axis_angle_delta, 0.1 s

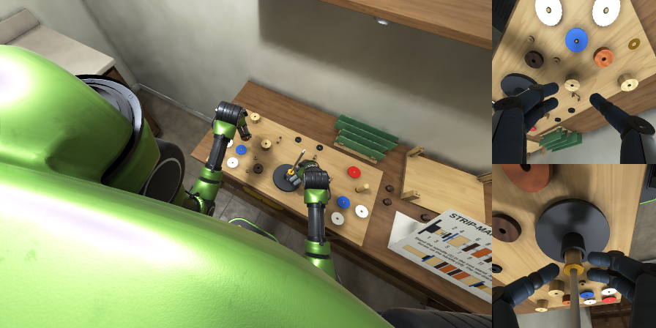R 461 -15 103, 6 33 -94, -98 18 0, 34, tips 0 -26 129, 12 25 131, -12 24 131. L 505 271 204, 20 -24 -95, 77 64 0, 42, tips 0 30 146, 12 -29 146, -12 -29 146. Base. Camera 85 31 912, 35 20 -91, 50 -87 0

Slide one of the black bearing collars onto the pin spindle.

right position: -0.3 -6.3 0.2; rotation: -0.34 0.16 -0.93 3.6; gripper: 3.6; thumb: 0.0 -0.1 0.0; index: 0.0 0.1 0.0; middle: 0.0 0.2 0.0
left position: 0.0 0.0 0.0; thumb: 0.0 0.0 0.0; index: 0.0 0.0 0.0; middle: 0.0 0.0 0.0
base: 0.0 0.0 0.0
